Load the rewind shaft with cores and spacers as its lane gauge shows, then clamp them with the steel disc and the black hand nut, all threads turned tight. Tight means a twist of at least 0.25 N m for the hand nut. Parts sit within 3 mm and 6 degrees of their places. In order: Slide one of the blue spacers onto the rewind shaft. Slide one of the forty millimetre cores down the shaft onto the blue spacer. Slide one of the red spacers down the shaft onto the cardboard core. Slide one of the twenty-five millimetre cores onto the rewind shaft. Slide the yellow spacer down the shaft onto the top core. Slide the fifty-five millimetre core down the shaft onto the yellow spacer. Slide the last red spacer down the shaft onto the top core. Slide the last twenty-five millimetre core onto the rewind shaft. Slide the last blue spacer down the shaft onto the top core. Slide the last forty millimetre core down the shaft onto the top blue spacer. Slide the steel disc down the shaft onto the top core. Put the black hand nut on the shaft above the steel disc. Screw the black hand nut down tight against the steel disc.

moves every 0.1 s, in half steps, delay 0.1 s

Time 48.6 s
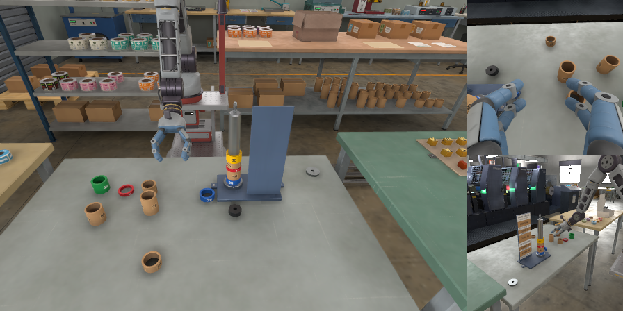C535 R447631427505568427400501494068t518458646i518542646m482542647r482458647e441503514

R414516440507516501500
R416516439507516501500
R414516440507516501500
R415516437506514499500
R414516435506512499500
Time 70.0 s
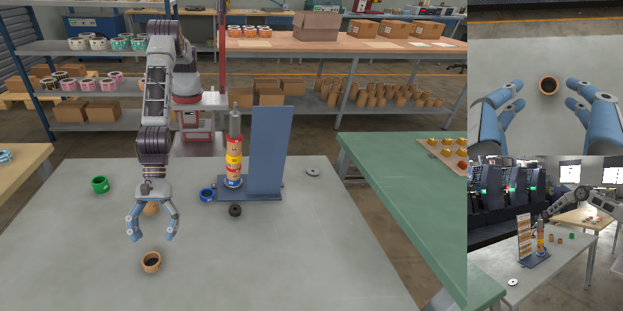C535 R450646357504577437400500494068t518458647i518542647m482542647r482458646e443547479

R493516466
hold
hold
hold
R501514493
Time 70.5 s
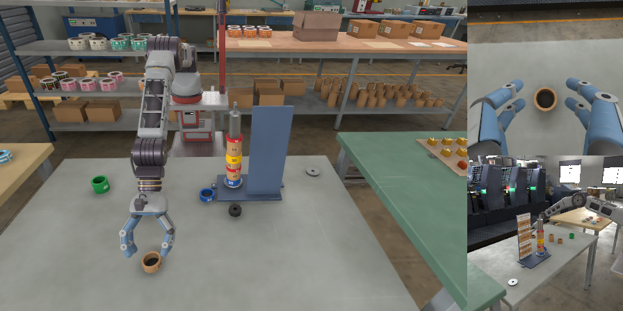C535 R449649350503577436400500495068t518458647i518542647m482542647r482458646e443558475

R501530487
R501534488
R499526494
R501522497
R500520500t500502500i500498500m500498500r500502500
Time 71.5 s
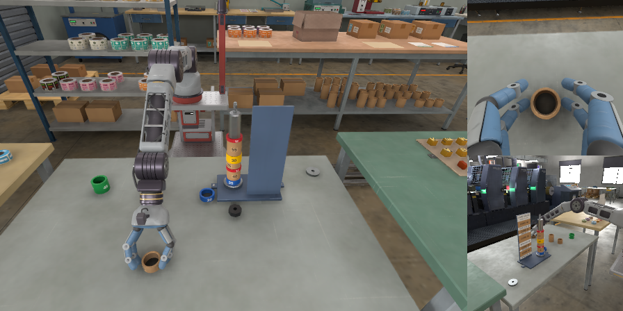C535 R449658348503577436400500495053t518466647i518534647m482535647r482466646e443568472

Rt500502500i500498500m500498500r500501500
Rt500502500i500497500m500494499r500506499
Rt500497502i500506503m500499501r500502501
Rt500499501i500503501
R500494500m500498501
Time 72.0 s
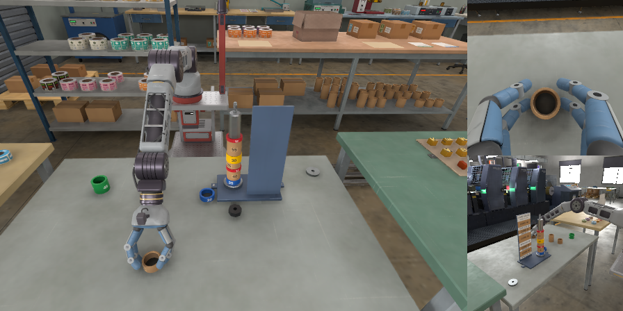C535 R449658348503577436400500495039t518472646i518526646m482531646r482469646e443568472

R501488502m500497500r500503500
R505468506m500496499
R511450515r500504500
R524430533500496500500m500495499
R535422550500494500500r500505499
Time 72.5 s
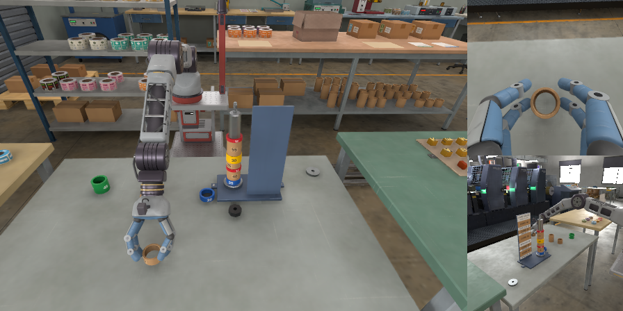C535 R451650350503577436400500495042t518471647i518529646m482531647r482469647e443561474

R543414557500494500500m500495499
R544420559502494499500
R542420560502494499500r500505499
R544420559500494500500m500494499
R545420561500492500500r500506498
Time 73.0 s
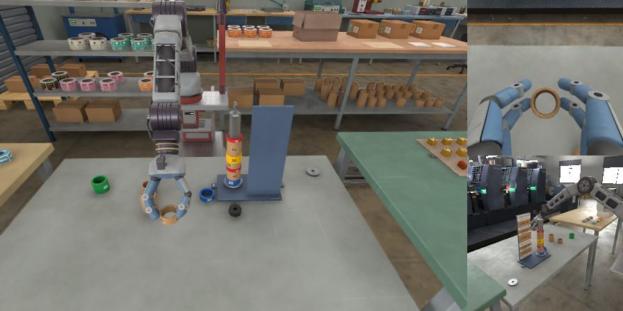C535 R462627367507576436401500489042t518471647i518529646m482531647r482469647e447534486

R543422562502492499500
R543422562502492499500m500493498
R546424563503492501500r500506499
R546422563501492502500
R546424563500492500500m500493498r500507499
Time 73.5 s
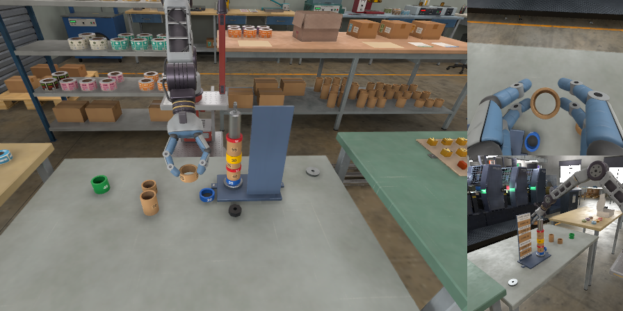C535 R474606384512577437402500481042t518471647i518529646m482530647r482470646e451513503

R546426565502492499500
R546426565502492499500m500493499r500508499
R547426566500490500500m500492499
R546430569500490500500
R547434571502490499500r500508498
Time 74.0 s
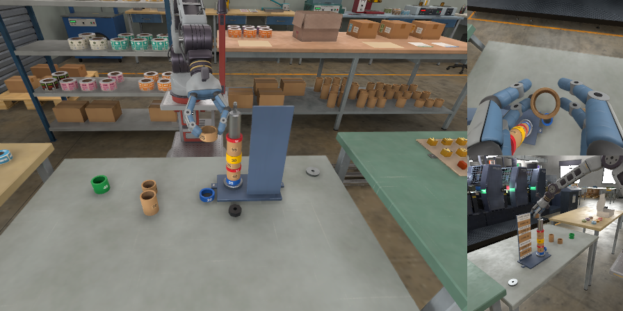C535 R486586402517576438404500473042t518471647i518529646m482530647r482470647e453499522

R550436572502488499500r500509498
R551444576500486500500
R552452577500486500500m500491498
R544470570502488499500
R534488557502492499500r500509498
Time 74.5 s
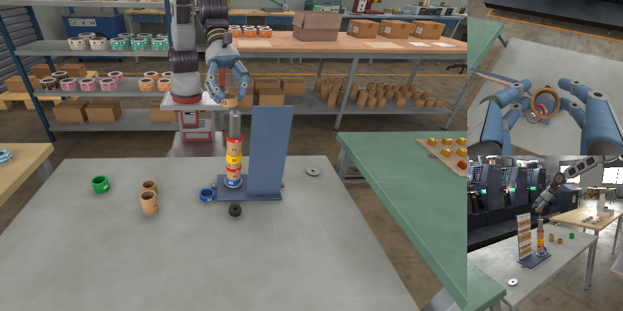C535 R500571423524576440407500462042t518471647i518529646m482530647r482470647e452490541

R518500531500496500500m500490498
R507500510500498500500r500510498
hold
hold
hold
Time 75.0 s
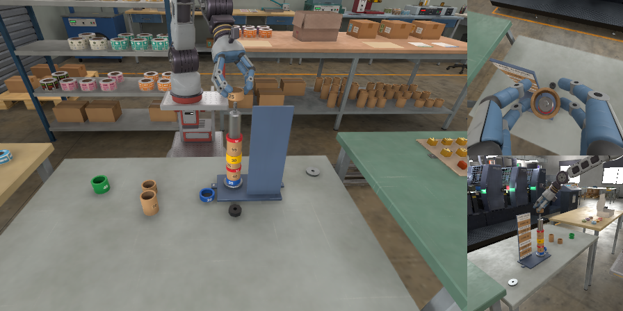C535 R503570429526577441408500460042t518471647i518529646m482530647r482470647e451488546

R500526500m500489498
R500548500497500499500
R500554500r500511498
R501544502m500489498
R500536500
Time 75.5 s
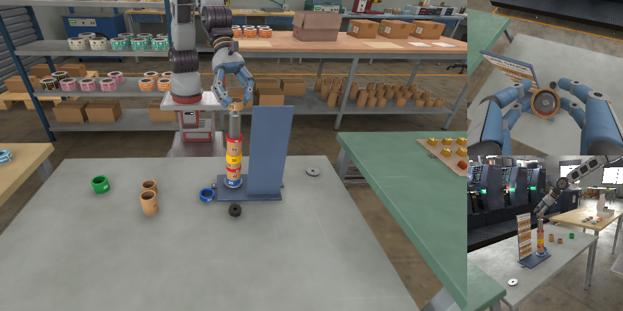C535 R503578429526576440408500460042t518471647i518529646m482530647r482470647e452489544

R500528500
R500534500m500488498
R500546500
R500564500r500512498
R500574500
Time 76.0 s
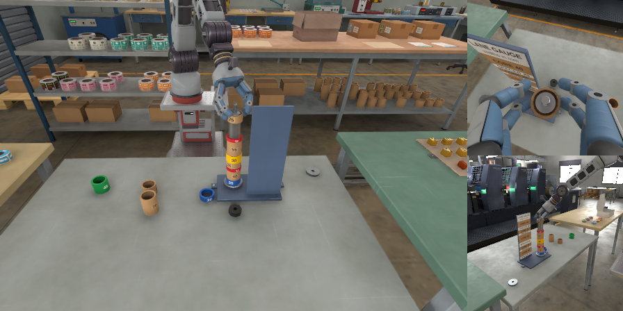C535 R503590429526576440408500460042t518471647i518529646m482530647r482470647e454490540

R500564500
R500542500t500498500i500502500m500489497r500510498
R500520500t500495500i500506500m500493498r500506498
R500508500t500492500i500509500m500498498r500501499
Rt500490500i500510500m500503499r500496499
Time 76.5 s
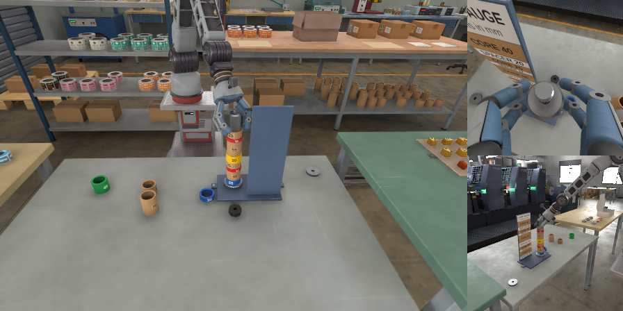C535 R503602429526576440408500460048t518468647i518532646m482530647r482470647e457494533

Rm500505499r500495499
Rm500506500r500494500
Ri500502500m500507500r500493500
R500498504t500501500i500501500m500505501r500495501
R490496526t500497500i500503500m500507501r500493501
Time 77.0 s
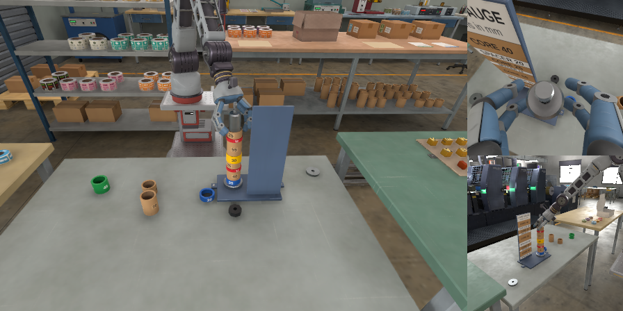C535 R503602429526576440408500460065t518459647i518540646m482536646r482463646e457494532

R478500549497498499500i500504500
R472526559494496496500i500503500m500504500
R470556555491494495500
R474566540492486497500
R479562522495478498500
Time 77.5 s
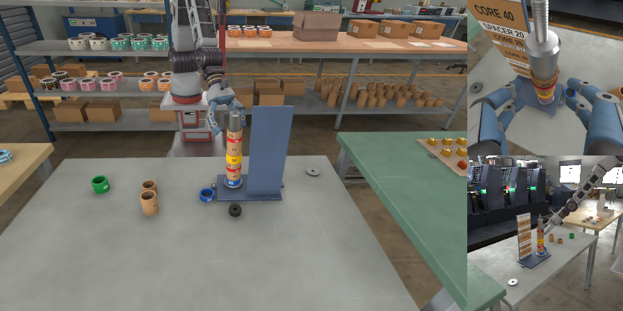C535 R497609442530572437410500456071t518457647i518544647m482544647r482456647e454491537

R481558511497472497500
R479554503499468498500
R480552496503464501500
R480544489503464503500
R481536487504464505500
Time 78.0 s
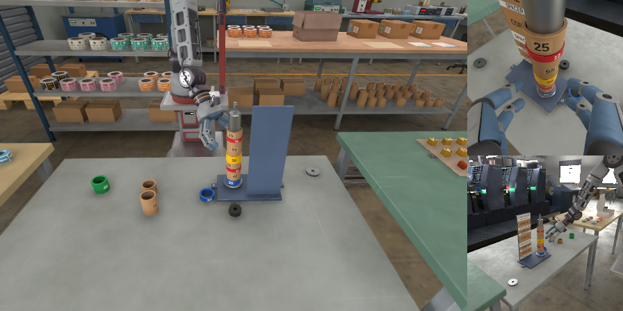C535 R492624443547571448426500433071t518456647i518544646m482544647r482456647e451498524

R482530484504464505500
R483528481505464506500
R484526479505464506500
R486524478505464506500
R485526476503464507500
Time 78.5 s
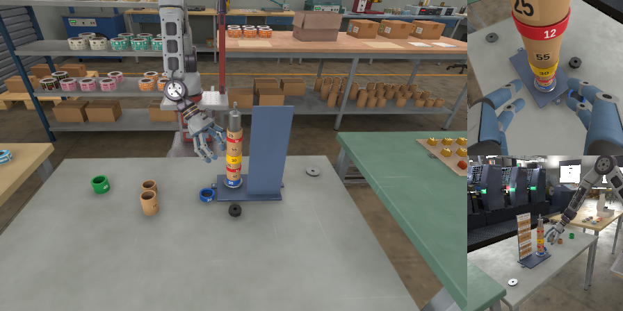C535 R488632438558575469453500412071t518456647i518544646m482544647r482456647e446505511

R484526474503464507500
R485528472503464507500
R485528467501464508500
R485532463501464506500
R485534456501464506500
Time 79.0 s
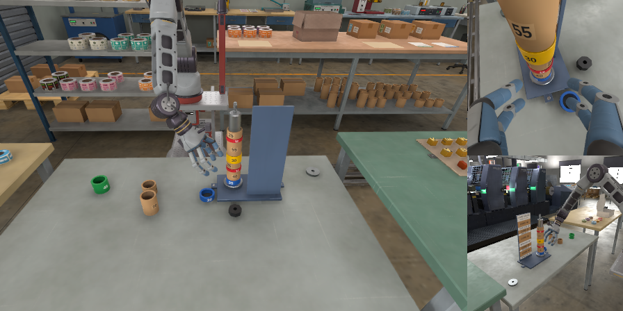C535 R484639432560579489481500402071t518456647i518544646m482544647r482456647e443516499

R487538451500464504500
R488536448499468503500
R490534452501474502500
R492524462501482502500
R496514482500490500500
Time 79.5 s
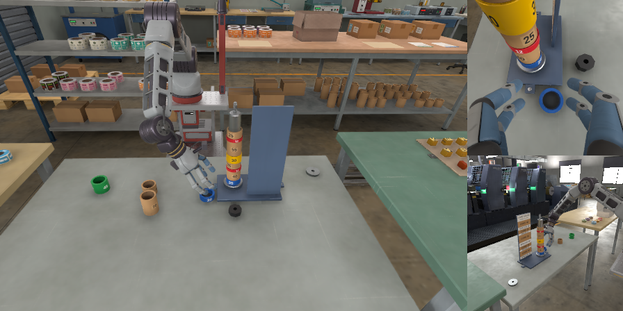C535 R481649418557582509514501401071t518456647i518544646m482544647r482456647e442535485

hold
hold
R506518495
R514536492498502501500
R510540493
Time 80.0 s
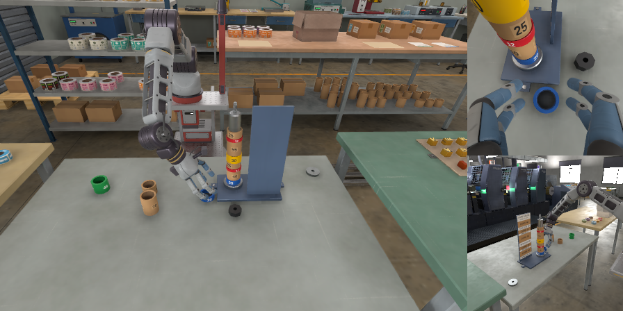C535 R481653416557582510517500401071t518456647i518544646m482544647r482456647e442539482

R504526498t500502500i500498500m500498500r500501500
R502518499t500505500i500495500m500495500r500505500
R502508499t500509500i500491500m500492500r500508499
R499504498t500510500i500489500m500490500r500510499
R500502500t500505500i500495500m500495500r500505500
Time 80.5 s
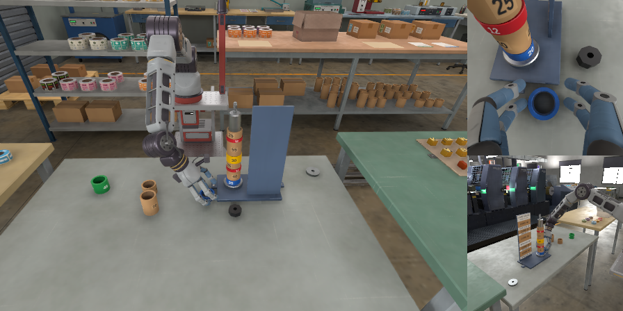C535 R482658416557582509516500401058t518463647i518537647m482538647r482462647e443544480

Rt500504500i500495500m500495500r500505500
Rt500504499i500495499m500495499r500505499
Rt500512497i500483496m500483496r500517496
Rt500519495i500474492m500473492r500527492
Rt500497501i500504501m500499500r500501501
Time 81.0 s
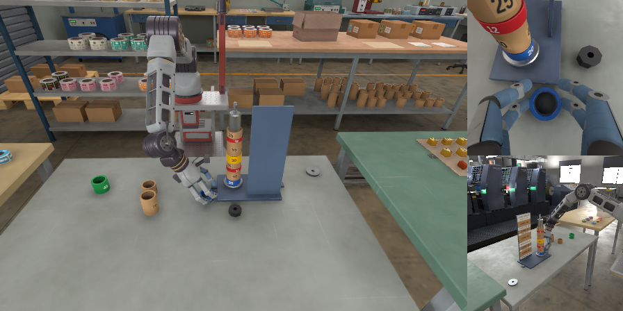C535 R482659416557582509516500401032t518475645i518523644m482532646r482468646e443544480

R500498500m500499501
R500494500r500501501
R500484504500504500500r500503500
R502468514500510500500
R505460531500518500500m500497499
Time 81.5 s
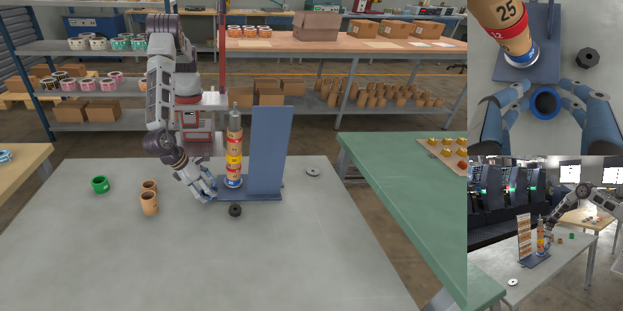C535 R482656416557582508514500401045t518470646i518530646m482533647r482467647e443543481

R510466548502528499500r500504499
R513474558501536497500m500496499
R513480562499538498500
R511482563500536500500r500504499
R513480562500536500500m500495499r500505499
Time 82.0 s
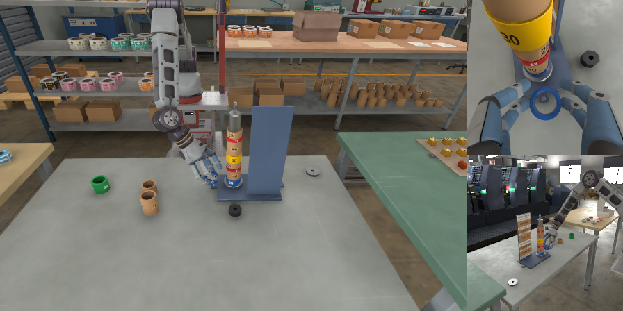C535 R485648430558581491484500401045t518469646i518531646m482533647r482468647e444524492

R512478560500538500500
R511474563500538500500
R511472563500538500500m500494499r500505499
R510470561499538498500
R510468561499538498500r500506499
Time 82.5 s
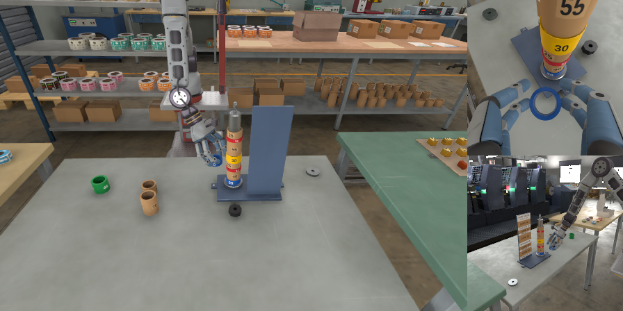C535 R487642447551581471451499413046t518469646i518531646m482532647r482468647e448509507

R510462561500538500500
R510456561500538500500m500493499
R509450559500538500500
R507440556500538500500r500507499
R508428551500536500500m500493499
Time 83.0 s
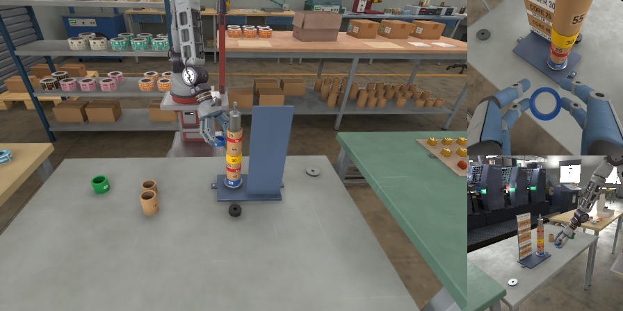C535 R489631462539581456426499433046t518469646i518531646m482532647r482468647e453495528

R504424544500530500500
R502434528502522499500m500492499
R499446513502514499500r500508499
R498450505500510500500
R498438501500508500500m500492499
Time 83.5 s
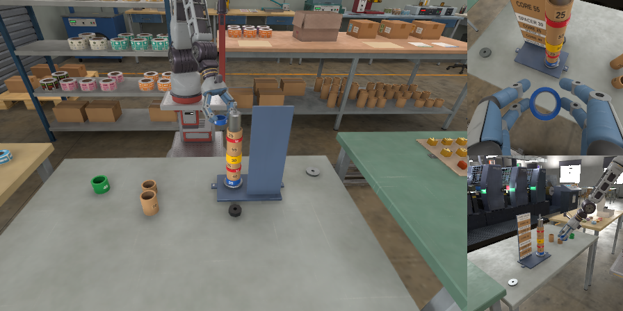C535 R489612472527581448411500454046t518469646i518531646m482532647r482468647e449486553

R499418492501506502500
R498402481501504502500
R502400464m500491498r500509498
R508406448502504499500
R514416434
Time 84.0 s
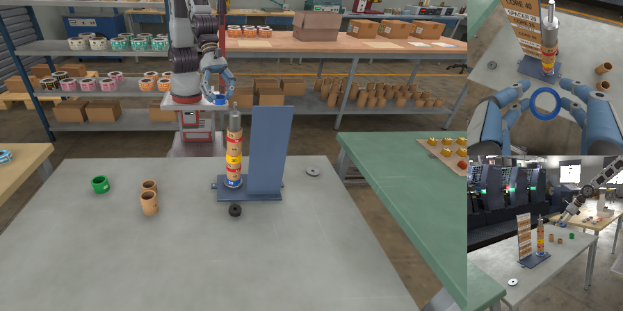C535 R489591468525581447410500457046t518469646i518531646m482532647r482468647e441483569

R522430422
R529446413500502500500m500491498
R534458406r500510498
R537472402m500490498
R536484405
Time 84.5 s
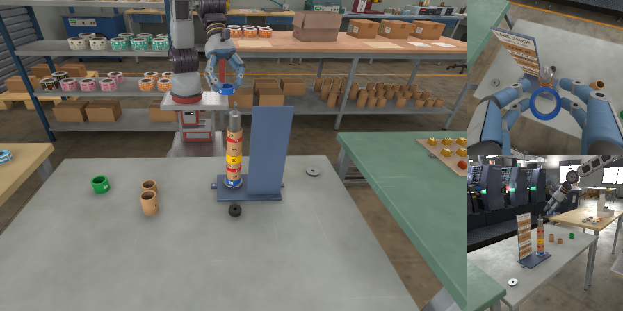C535 R496573447524582448409501459046t518469646i518531646m482532647r482468647e446484558

R532492420498500501500
R523496444
R513498475
Rr500511498
R500498500
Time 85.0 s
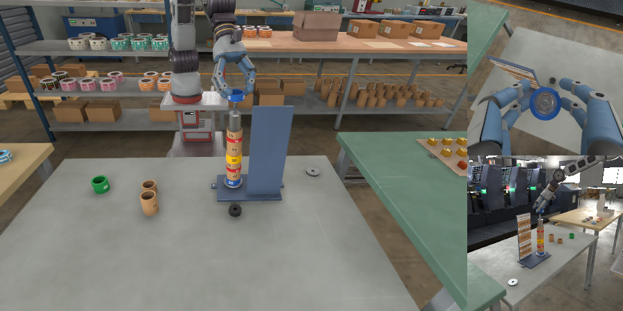C535 R503571429523582448409500459046t518469646i518531646m482532647r482468647e453489543

Rm500489498
hold
R500502500
R501520502497500499500
R500544504495500498500
R500552504
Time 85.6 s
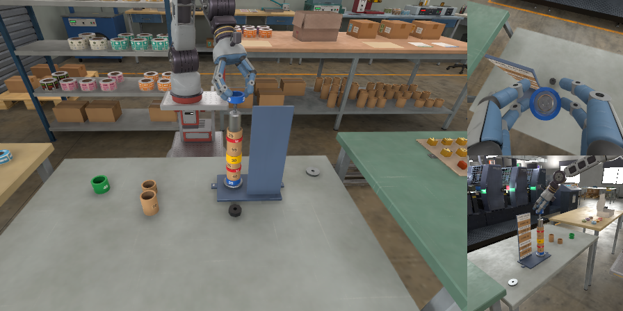C535 R504574429524581446409500459046t518469646i518531646m482532647r482468647e453489543

R501546502r500512497
R501538502m500488497
R500530500
R500536500r500512498
R500554500
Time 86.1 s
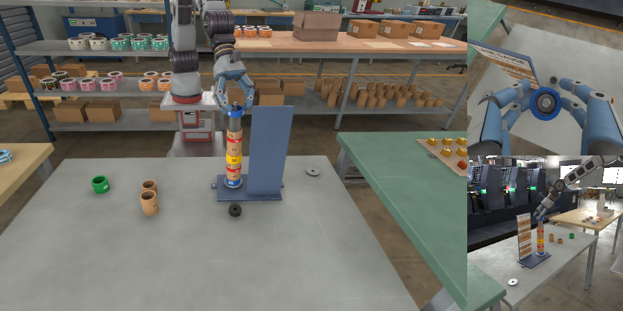C535 R504584429524580445409500459046t518469646i518531646m482532647r482469646e454490540

R500556500
R500546500t500499500i500501500r500511498
R501528502t500495500i500505500m500492498r500507498
R501512502t500492500i500508500m500496499r500502499
Rt500490500i500510500m500501499r500497499
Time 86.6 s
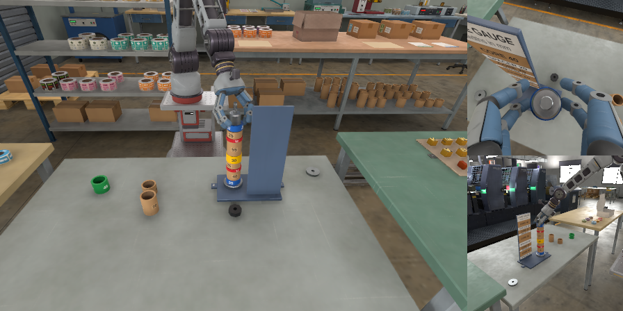C535 R504596429524580445409500459051t518466646i518533646m482533646r482469646e456493535

R500502500t500492500i500508500m500503499r500494500
Rm500504500r500493500
Rm500505500r500492500
Rm500506500r500494500
R490496517m500505500
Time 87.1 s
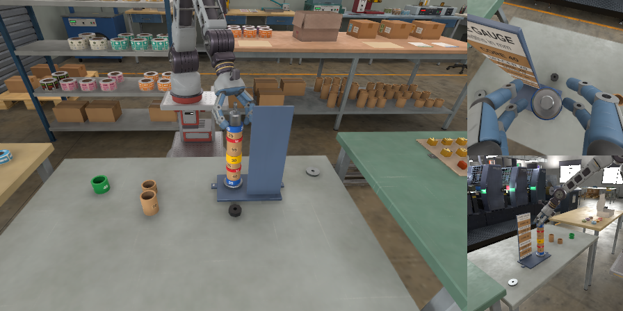C535 R504596429524580445409500459069t518457646i518542646m482538646r482460646e457493535

R479492542r500497500
R459492560499504498500
R440504566500506500500m500501500
R424518556500510500500
R414534534502514499500t500501500r500501500
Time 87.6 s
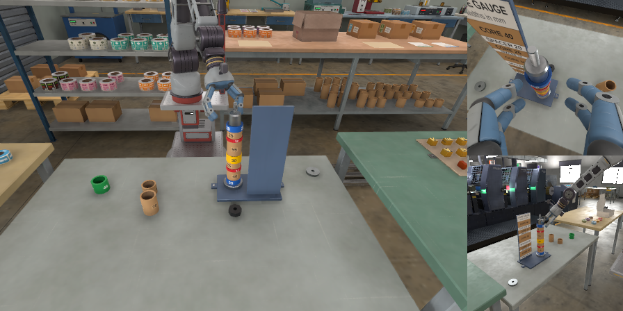C535 R493596442523580444407500462069t518457647i518542646m482542646r482457646e451488545

R409546512503516501500
R411552498501518502500
R415558486503518501500
R415560477503518501500
R414562470501518502500
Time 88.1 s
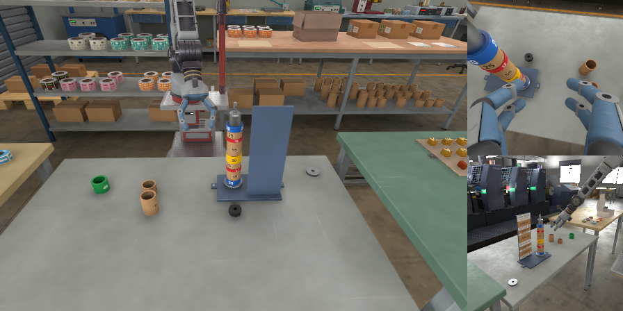C535 R469610443514581443403500477069t518458647i518542646m482542646r482458646e447489542

R417560467501518502500
R420562463501516502500
R422562463502516499500
R424562462502516499500
R427562458500516500500
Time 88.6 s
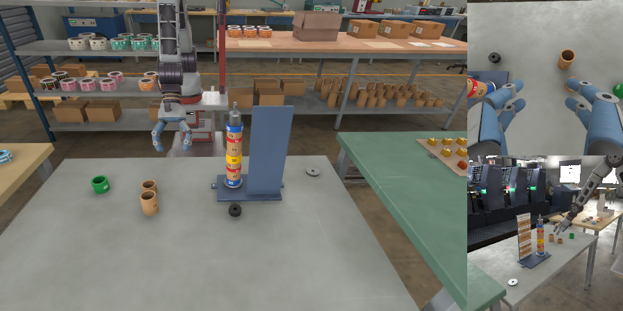C535 R448626433504582443400501493069t518458647i518542646m482542646r482458646e442496524

R428564458501514502500
R429562455501514502500
R438554460500512500500
R451544469500508500500
R472526482500504500500
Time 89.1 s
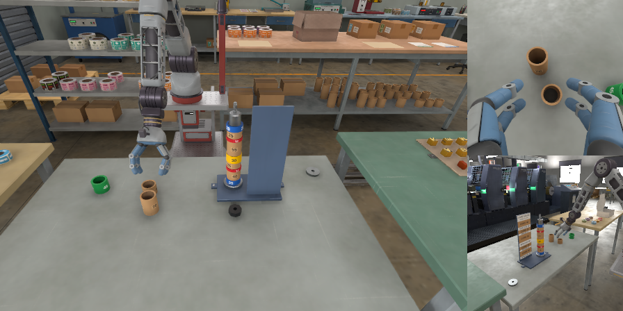C535 R431642422498582443400500505069t518458647i518542646m482542646r482458646e435509506

R490510492
hold
hold
R500516496
R500532491
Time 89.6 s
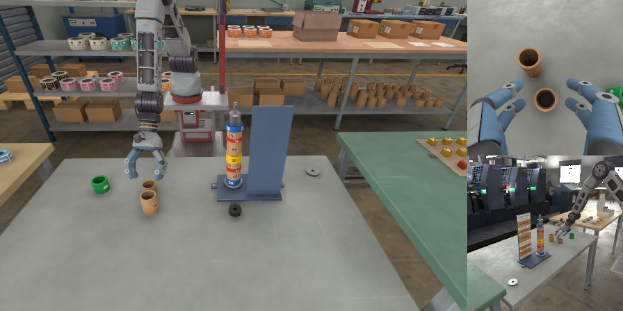C535 R427645419497582443400500506069t518458647i518542646m482542646r482458646e433512503

R499534492
R499524494500502500500
R500522496
R500518500t500502500i500498500m500498500r500502500
R500514500t500505500i500494500m500495500r500506500
